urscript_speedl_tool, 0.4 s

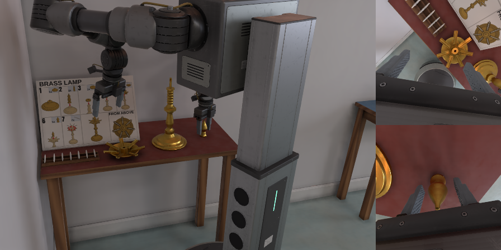R 106 762 1595, 0 100 0, 64 0 77, 60. L -284 553 1314, -19 97 15, 57 -1 82, 110. Base. Camera 1496, 2 42 91, 100 -4 0

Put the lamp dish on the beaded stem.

speedl(in_tool([0.001, -0.001, 0.000, 0.00, 0.00, 0.00]), a=5) # right
rq_move(255) # right
speedl(in_tool([0.000, 0.000, 0.000, 0.00, 0.00, 0.00]), a=5) # left
rq_move(0) # left
set_base([0.000, 0.000, 0.000])
